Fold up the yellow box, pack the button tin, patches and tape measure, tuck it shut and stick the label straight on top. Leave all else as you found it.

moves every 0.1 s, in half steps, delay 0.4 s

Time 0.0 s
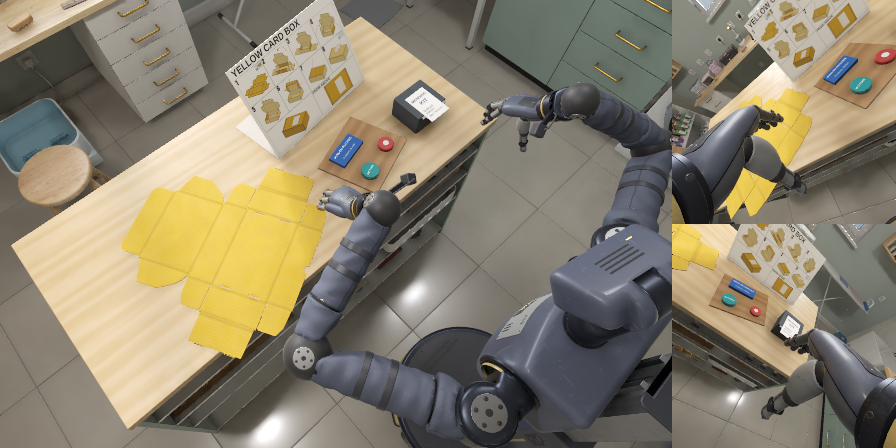C564 R598731426500600500431500572096t515488623i521606624m504606625r487607622l472604602e683726412 L502742373500600500570500428096t515512623i521394624m504394625r487393622l472396602e482720288

hold
R500496500 L500496500
R500484500e500484500 L500484500e500484500
R500468500e500466500 L500468500e500468500
R500454500e495464503 L502454499e501460502
R501454497e492466506 L501454497e498460501
R499464498e498466501 L500462500e500464500
R500468500e502464499 L500468500e500466500
R500468500e502466499 L500468500e500468500
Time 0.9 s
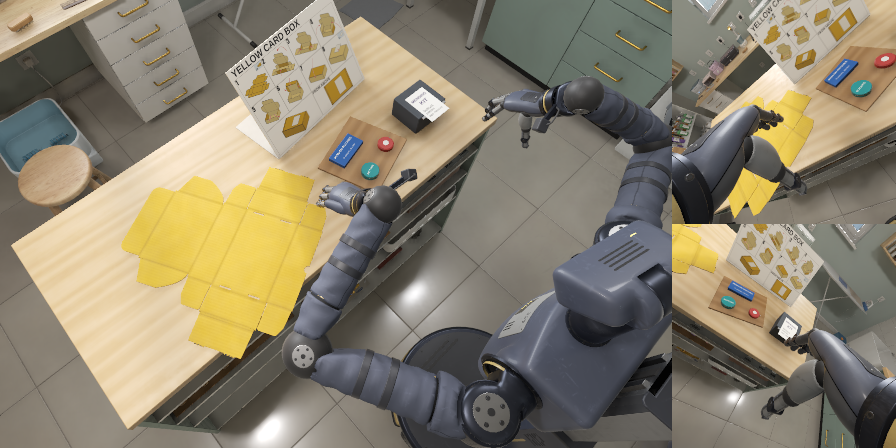C564 R598724426500600500431500572096t515488623i521606624m504606625r487607622l472604602e683720412 L502736373500600500570500428096t515512623i521394624m504394625r487393622l472396602e482714288

R502462499e500464500 L500462500e499462498
R500462500e500462500 L500462500e500462500
R500462500e500462500 L499464498e500464500
R500464500e500464500 L500466500e500466500
R500466500e502466499 L500466500e500466500
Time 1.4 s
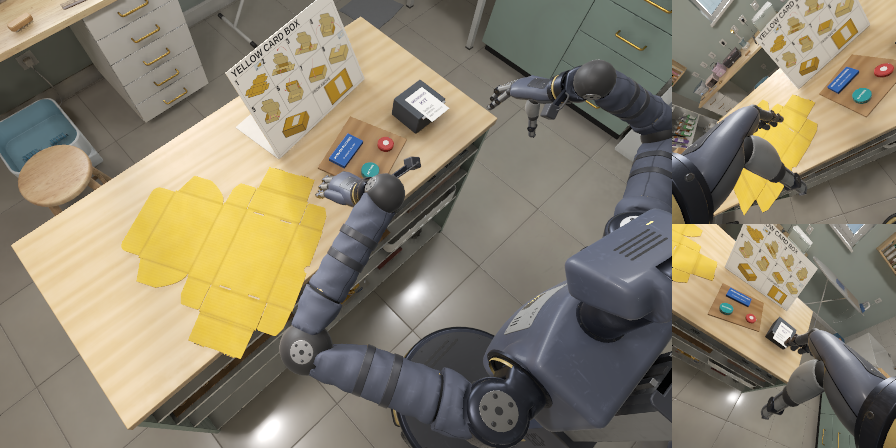C564 R598714426500600500431500572096t515488623i521606624m504606625r487607622l472604602e682711412 L502725373500600500570500428096t515512623i521394624m504394625r487393622l472396602e482704288

R500472500e508462494 L500472500e499466498
R500484500e508470494 L502484499e501476497
hold
hold
hold
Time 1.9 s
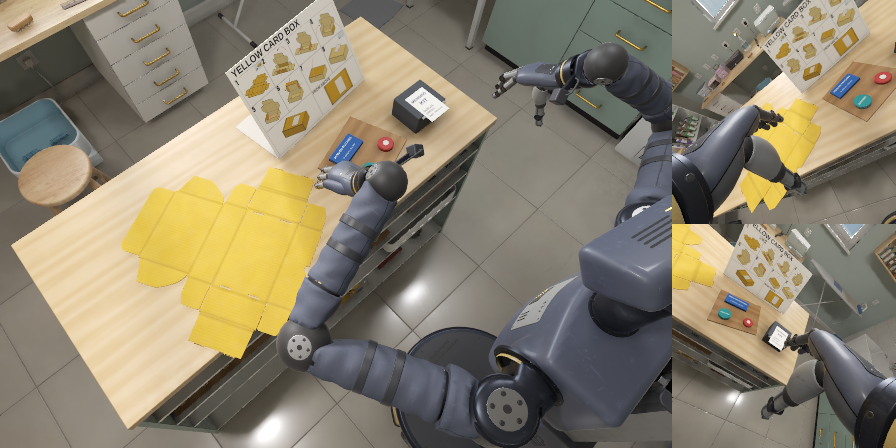C564 R598705426500600500430500572096t515488623i521606624m504606625r487607622l472604602e683700412 L502716373500600500570500428096t515512623i521394624m504394625r487393622l472396602e482694288

L498498501
hold
R501498497 B499500504
B495500514
B490500528
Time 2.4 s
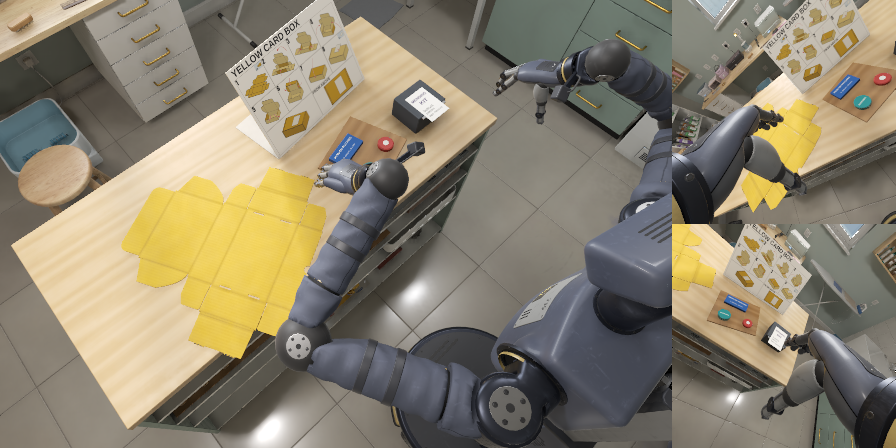C564 R598704426500600500431500572096t515488623i521606624m504606625r487607622l472604602e683699412 L502715373500600500570500428096t515512623i521394624m504394625r487393622l472396602e482693288

R499498496 L498498494 B485499541
R498498494 B481499552
L500498493 B478499561
R501498497 B476499568
R500498500 B474498572
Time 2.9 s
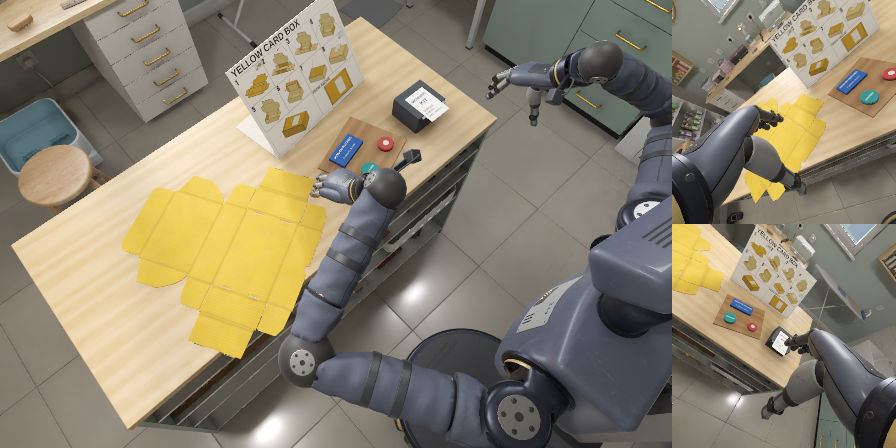C564 R591704422500600500425500566096t515488623i521606624m504606625r487607622l472604602e677699414 L498716362500600500575500434096t515512623i521394624m504394625r487393622l472396602e486693275

L502498499 B473498574
L501498497 B473498572
B475498567
B478499561
B481499552
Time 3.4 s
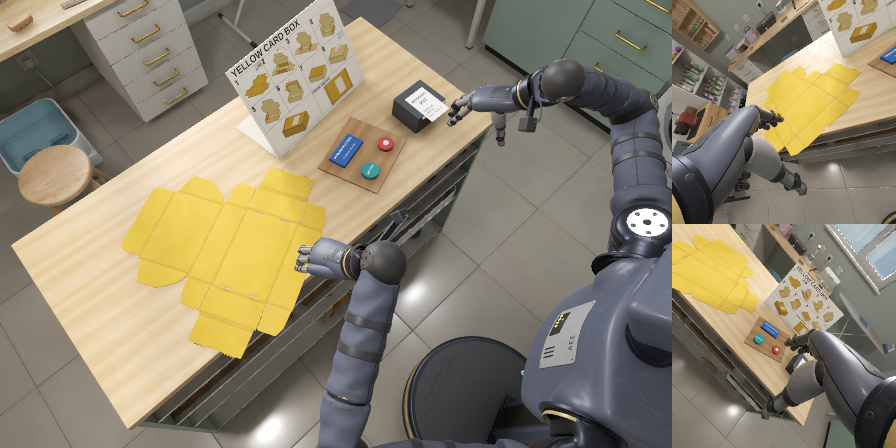C564 R567704402500600500411500545096t515488623i521606624m504606625r487607622l472604602e652699418 L494715320500600500590500455096t515512623i521394624m504394625r487393622l472396602e504693233

B484499543
R499502503 B489499531
R501500502 L499500503 B494500516
R502502503 L499500506 B500500506
B509500506
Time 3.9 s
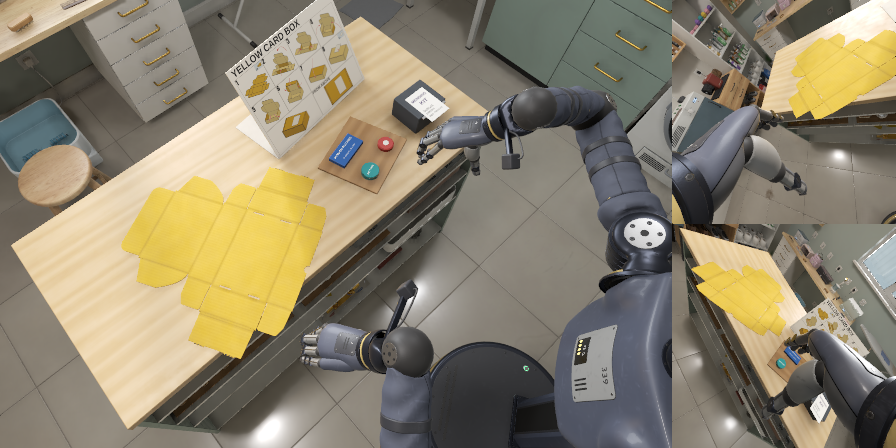C564 R552704382500600500403500524096t515488623i521606624m504606625r487607622l472604602e631699415 L499715286500600500597500476096t515512623i521394624m504394625r487393622l472396602e528693203

B519500513
L493504500 B528500521
R488500496 B537501529
R491500497 L492504496 B546501536
L495502496 B553502539
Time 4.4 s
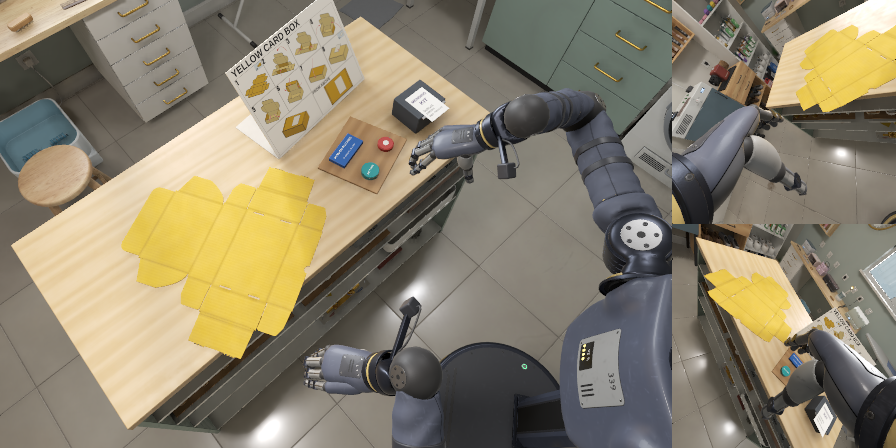C564 R547704379500600500402500519096t515488623i521606624m504606625r487607622l472604602e624699416 L497715281500600500598500481096t515512623i521394624m504394625r487393622l472396602e529693199

B558502543
B562503546
R498500497 B566503548
B567503548
B566503547
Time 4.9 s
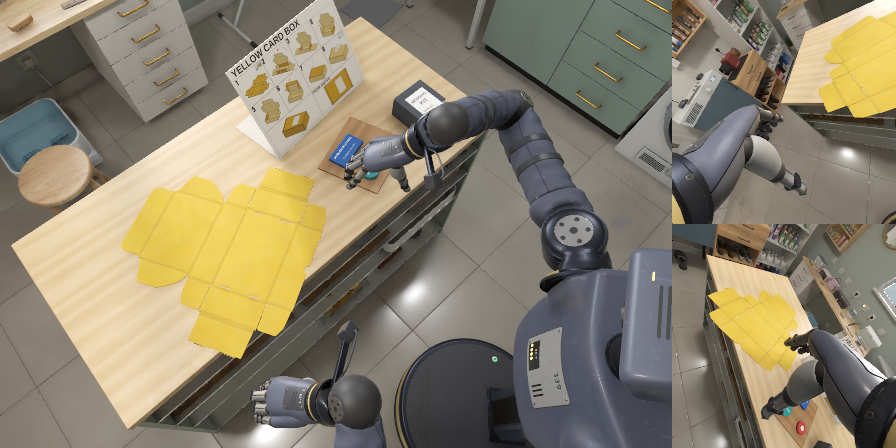C564 R506704369500600500400500506096t515488623i521606624m504606625r487607622l472604602e578699416 L471715265500600500600500494096t515512623i521394624m504394625r487393622l472396602e514693188

B564503546
B561502543
B556502540
B549502536
B541501530
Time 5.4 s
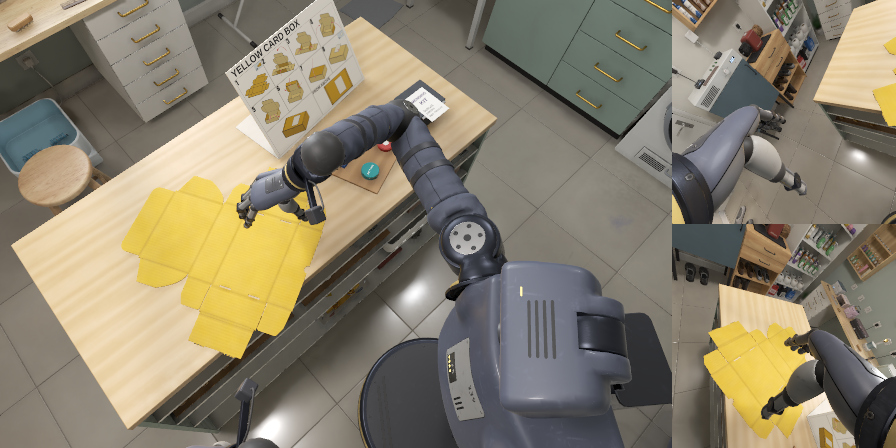C564 R455704346500600500401500487096t515488623i521606624m504606625r487607622l472604602e517699406 L439715238500600500599500513096t515512623i521394624m504394625r487393622l472396602e497693171

B533501523
R508496504 B523501517
L505496504 B513500510
R508498504 B504500501
R508498504 B499500493
